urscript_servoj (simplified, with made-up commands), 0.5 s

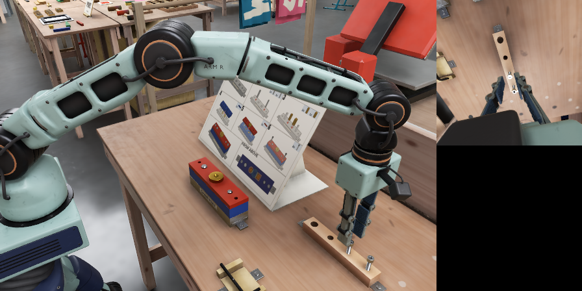R joints 35 57 -3 53 3 71 -127, 563 -386 971, -1 1 -100, 100 0 -1, 29. Torso joints 394. Base. Camera 83 -696 1506, 42 74 -53, 86 -52 -4
servoj([0.6029, 0.9928, -0.0544, 0.9236, 0.0475, 1.2360, -2.2162])
rq_move(201)
set_torso([0.394])
set_base([0.000, 0.000, 0.0000])

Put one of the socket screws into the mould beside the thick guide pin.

servoj([0.6008, 1.0050, -0.0532, 0.9355, 0.0459, 1.2060, -2.2135])
set_base([0.000, 0.000, -0.0004])
